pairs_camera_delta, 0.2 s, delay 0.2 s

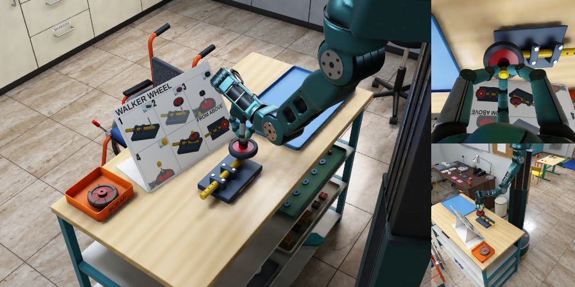R 93 -27 1673, 1 76 65, -94 23 -25, 17, tips 0 -16 152, 15 9 152, -15 9 153. Base. Camera 1201, -2 -76 -64

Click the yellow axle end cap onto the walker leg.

position x=+0 y=-8 z=-8 grip=+27 thumb thumb_x=+0 thumb_y=-16 thumb_z=+0 index index_x=+14 index_y=+8 index_z=+0 middle middle_x=-13 middle_y=+8 middle_z=+0 | base forward=+0 left=+0 turn_left=+0.0
